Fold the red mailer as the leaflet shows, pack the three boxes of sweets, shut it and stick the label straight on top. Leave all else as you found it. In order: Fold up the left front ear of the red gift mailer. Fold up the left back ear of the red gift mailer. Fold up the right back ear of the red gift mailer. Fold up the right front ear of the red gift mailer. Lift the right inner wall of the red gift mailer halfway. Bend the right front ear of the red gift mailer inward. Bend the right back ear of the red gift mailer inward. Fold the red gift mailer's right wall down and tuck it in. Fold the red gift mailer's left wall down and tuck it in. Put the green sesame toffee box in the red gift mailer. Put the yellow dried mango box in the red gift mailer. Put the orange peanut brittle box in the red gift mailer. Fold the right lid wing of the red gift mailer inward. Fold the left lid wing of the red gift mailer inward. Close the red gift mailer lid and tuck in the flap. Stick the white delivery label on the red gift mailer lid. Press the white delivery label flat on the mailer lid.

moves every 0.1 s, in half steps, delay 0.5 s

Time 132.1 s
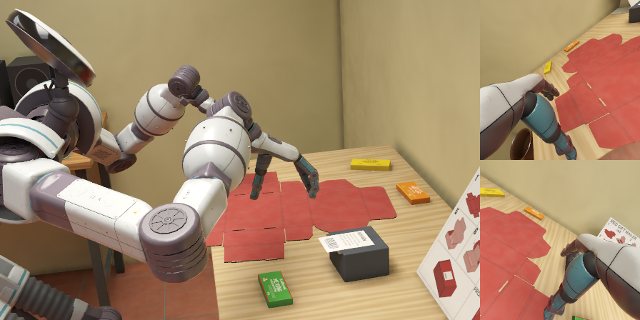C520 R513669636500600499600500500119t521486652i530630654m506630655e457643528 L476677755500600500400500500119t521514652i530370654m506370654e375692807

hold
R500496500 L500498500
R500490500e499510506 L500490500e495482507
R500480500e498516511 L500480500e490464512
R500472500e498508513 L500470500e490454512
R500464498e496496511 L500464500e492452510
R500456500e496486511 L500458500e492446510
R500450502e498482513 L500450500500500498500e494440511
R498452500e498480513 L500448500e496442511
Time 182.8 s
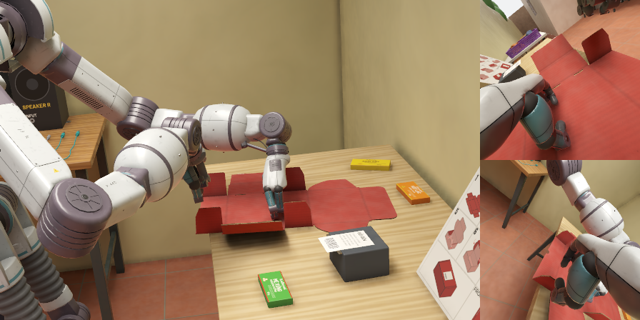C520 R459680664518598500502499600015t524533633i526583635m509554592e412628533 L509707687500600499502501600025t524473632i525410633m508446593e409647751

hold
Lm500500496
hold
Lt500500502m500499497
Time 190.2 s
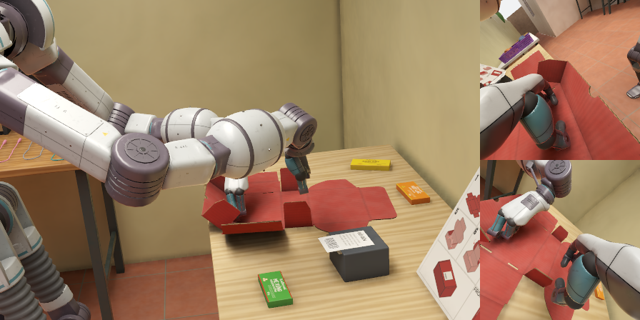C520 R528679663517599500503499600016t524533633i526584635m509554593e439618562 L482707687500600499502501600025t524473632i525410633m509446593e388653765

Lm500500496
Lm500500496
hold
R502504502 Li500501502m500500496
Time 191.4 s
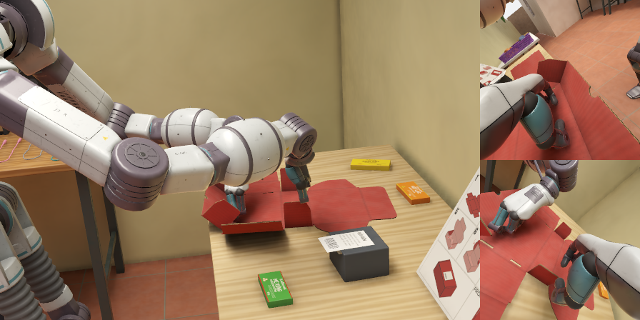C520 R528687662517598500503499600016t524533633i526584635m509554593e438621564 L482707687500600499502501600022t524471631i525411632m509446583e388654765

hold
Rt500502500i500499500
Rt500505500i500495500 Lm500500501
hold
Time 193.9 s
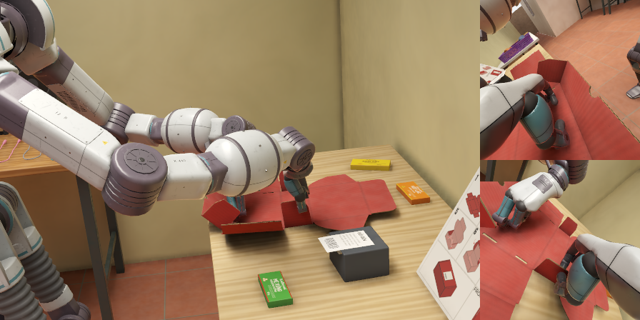C520 R525693663518598500503499600000t524547633i528565635m509554587e436624565 L482707687500600500502500600023t524471631i525411632m509446588e388653764

R451516500
R454524502e484508478
R456530502t503513494m500501498
R462534501498498502500
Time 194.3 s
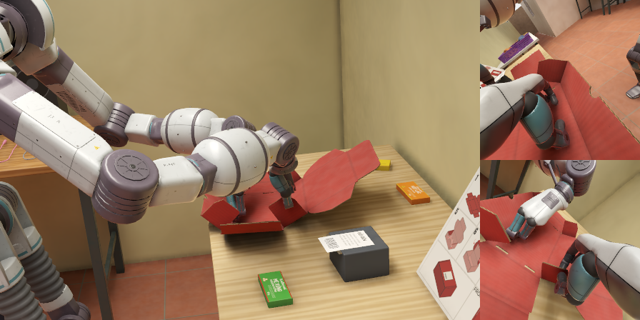C520 R516690663519598500503499600000t523547633i528565635m509554582e432624557 L482707687500600500503500600023t524471631i526411632m509446588e388653765

R468536501
R476536502
R484534501 L499516506
R492526499 L498478514i499499503m500500501
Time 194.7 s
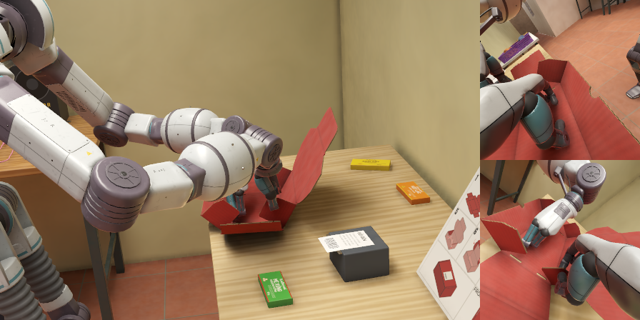C520 R506691663519598500503499600000t523547632i528565636m509555580e429626552 L481707687500600500503500600023t524471631i525411632m509446588e388653764

L496434525t501504502i500498503m500500504
L496400535t500504501i499498501m500500505
L488398539t500503500i500498500
L483404543
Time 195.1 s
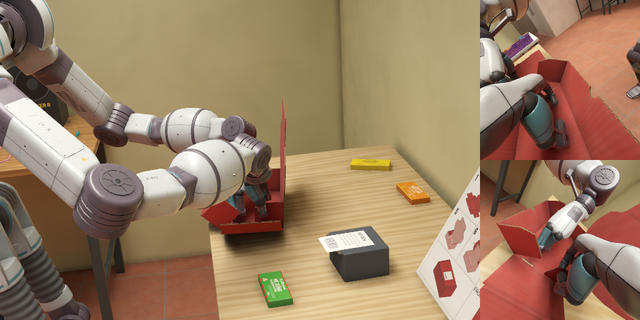C520 R499696663518598500503499600000t524547632i528565635m509555578e425628549 L481707687500600500502500600023t524471631i525411632m509446588e388654764

L483410545498498502500t500501500i500499500
L489434542493494507500t500503503i499497503
L492460538486488513500i499498503
L497482529481482518500
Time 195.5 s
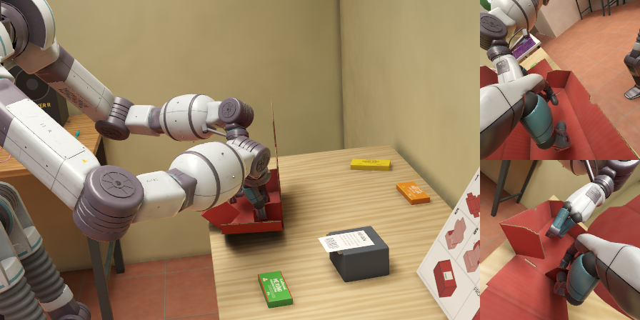C520 R499697663518598500502499600000t524547632i528565635m509555578e425629549 L480692693501600500503500600027t524475634i525409635m509446592e388650770

L499492520479482518500
L500500512486488513500
hold
hold
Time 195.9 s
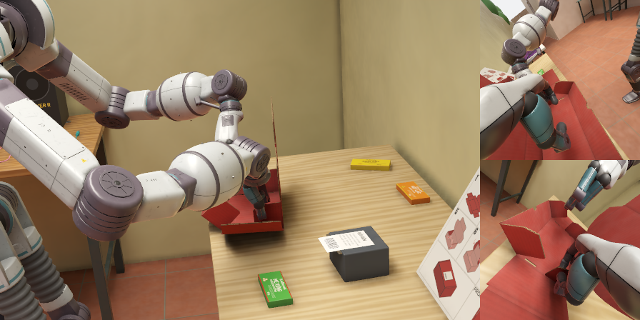C520 R499697663518598500502499600000t524547632i528565635m509555578e425629549 L477675701498600497499503600031t524477635i524406637m509446593e386643780

hold
hold
hold
L502506500
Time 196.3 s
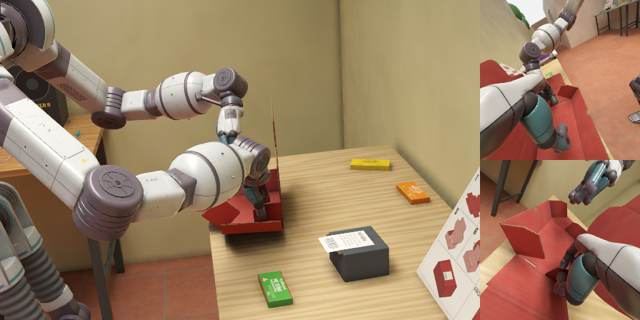C520 R499697663518598500503499600000t524547632i528565635m509555578e425629549 L476672705489598484488515598032t524478636i524406638m509446593e382644781

L502508500
Rt502512495i503485490
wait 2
L501500508489490508500
L501498516478480516500
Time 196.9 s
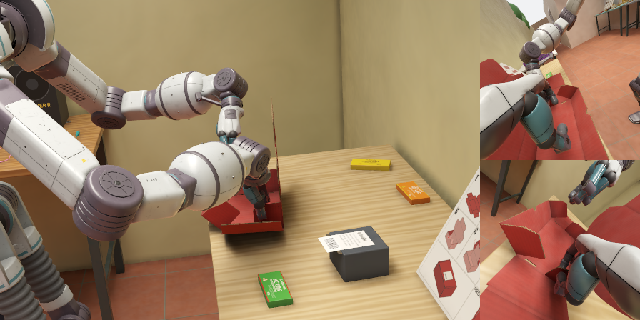C520 R499697663518598500502499600000t524547632i528565635m509555578e425629549 L476673704489598484488514598032t524478636i524406638m509446593e382644781

L499498518475478519500
L499498518475478519500
L499500518475478519500
L499500516475478519500
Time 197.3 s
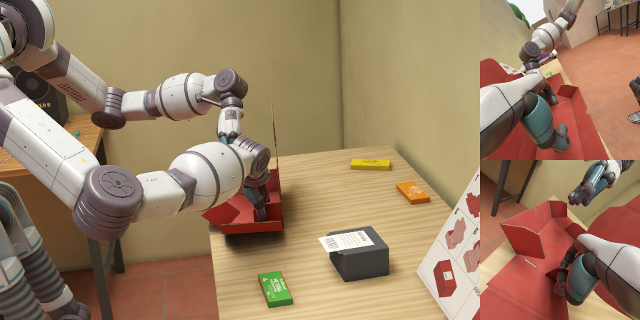C520 R499697663518598500502499600000t524547632i528565635m509555578e425629549 L476673704489598483487515598032t524478636i524406638m509446593e382644781

L497500517477478518500
L497502519477478518500
L497504521475478521500
L497504519475478521500
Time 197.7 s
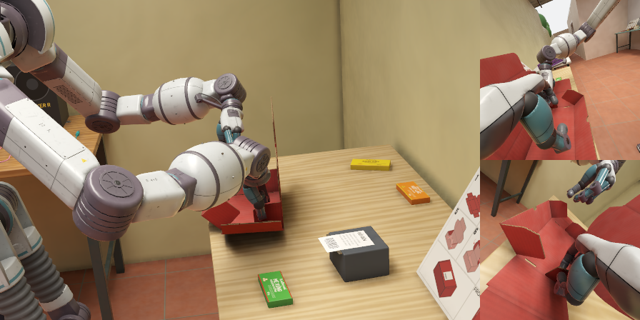C520 R499697663518598500502499600000t524547632i528565635m509555578e425629549 L476672708480591463468529590032t524478636i524406638m509446593e376647781

L497502519477478518500
L495502519477478518500
L495502517475478519500
L495504517475478519500
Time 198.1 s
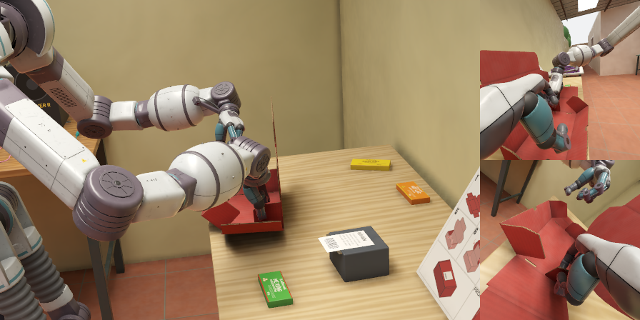C520 R499697663518598500502499600000t524547632i528565635m509555578e425629549 L475671711476579444449539577032t524478636i524406638m509446593e369650780

L497504517477478518500
L495504517477478518500
L495504517475476519500
L495504517475476519500
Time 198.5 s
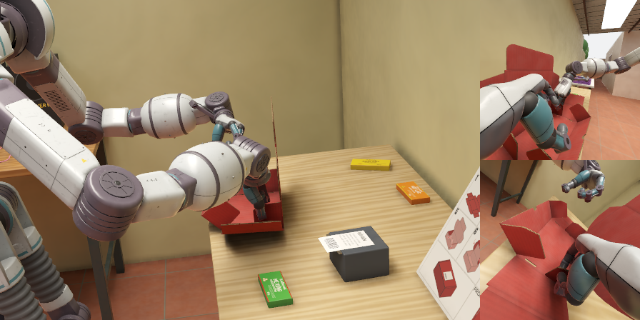C520 R499697663518598500502499600000t524547632i528565635m509555578e425629549 L474670714476564427432542560032t524478636i524406638m509446593e361654778

L495504517477478518500
L493502515477478518500
L493502515475478519500
L493504515475478519500
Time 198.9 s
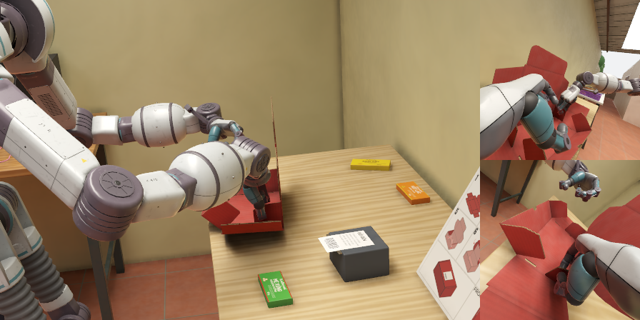C520 R499697663518598500502499600000t524547632i528565635m509555578e425629549 L473669717481546413417540539032t524478636i524406638m509446593e352658775

L494504515475478519500
L494502513477478518500
L497502509486486511500
L500502502
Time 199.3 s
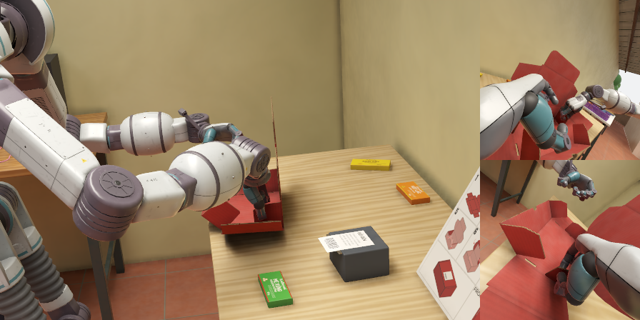C520 R499697663518598500502499600000t524547632i528565635m509555578e425629549 L472669721492528404407533517032t524478636i524406638m509446593e342661770

hold
hold
hold
hold
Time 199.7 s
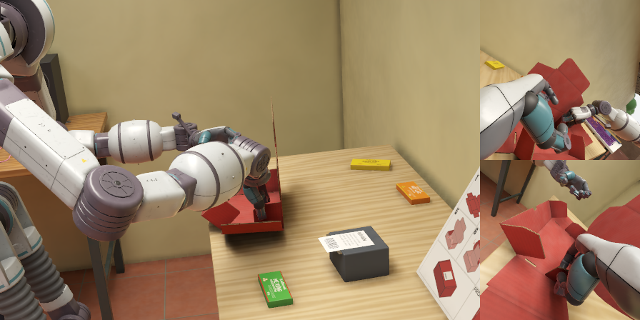C520 R499697663518598500502499600000t524547632i528565635m509555578e425629549 L471668724505511401402521498032t524478636i524406638m509446593e332664765

hold
Rt502512496i504484489
hold
L502498500
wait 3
L502530500
L504560501500500498500e513512482
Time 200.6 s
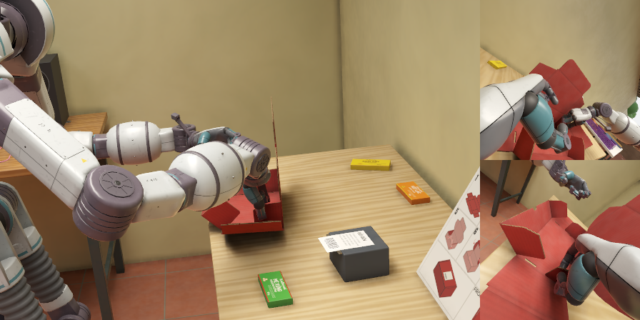C520 R499697663518598500502499600000t524547632i528565635m509555578e425629549 L471668723505510401402521497032t524478636i524406638m509446593e331665764

L504572501499502496500
L506564501501502496500
L514538500
L527510501
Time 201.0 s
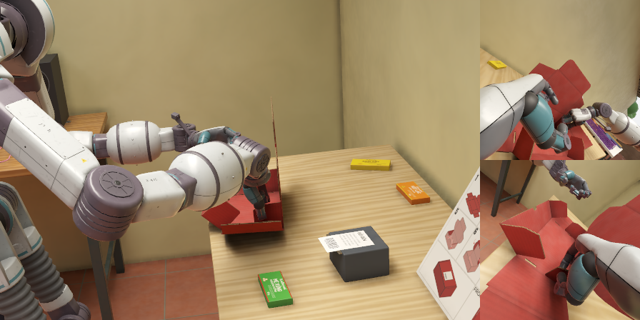C520 R499697663518598500502499600000t524547632i528565635m509555578e425629549 L471668723505510401402521497032t524478636i524406638m509446593e331665764

L531498501
L533496500
L530498499
L532500499500500502500t499500500
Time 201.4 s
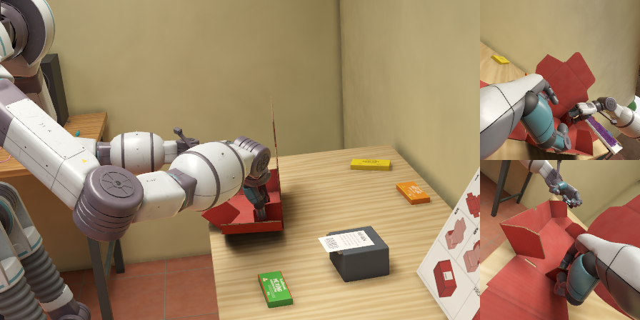C520 R499697663518598500502499600000t524546632i528565635m509555578e425629549 L472681724505510401403524498032t524478636i524406638m509446593e335668759

L532500499499498504500
L535500500499498506500t498499500
L541504501502498510500
L547508500500498512500
